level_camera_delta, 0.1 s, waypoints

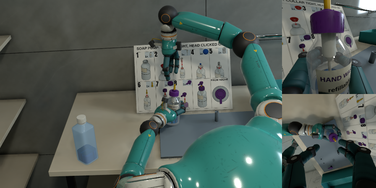R 62 724 1486, 0 100 0, 37 0 93, 49, tips 0 -33 145, 12 33 147, -12 32 147. L 92 885 1534, 54 1 84, 84 12 -54, 0, tips 0 9 143, 12 -5 143, -12 -2 140. Base. Camera 1768, -4 48 88, 100 7 0

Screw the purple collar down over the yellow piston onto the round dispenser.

R500501500500500500501t500500500i500500500m500500500 L500500500499500501526t500519501i500479503m500478504 B500500500
